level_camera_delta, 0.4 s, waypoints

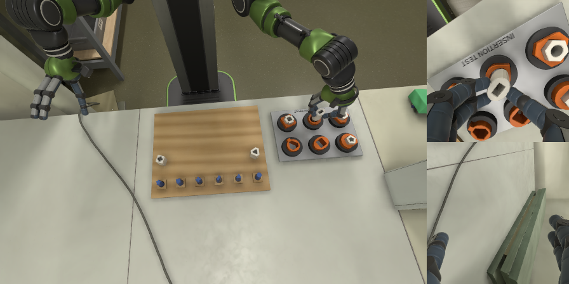R -435 487 282, -15 53 -84, -10 -85 -52, 126, tips 0 -75 146, 12 74 147, -12 74 147. L 326 652 345, -3 100 2, 86 3 -51, 18, tips 0 19 145, 12 -18 146, -12 -15 147. Base. Camera 742, -5 93 35, 100 6 0

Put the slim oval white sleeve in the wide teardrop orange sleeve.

R500500500i500500500m500500500 L498502499501506500485t500488496i500511496m500510497 B500500500
